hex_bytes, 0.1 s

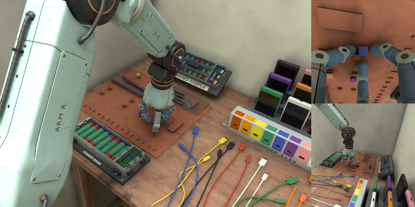R 20 590 654, -8 100 5, -87 -4 -50, 29, tips 0 -22 147, 20 11 147, -20 11 147. Camera 608, 2 62 78, 100 -4 0

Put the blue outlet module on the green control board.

800800800800800800DF5800800800800800800800800800
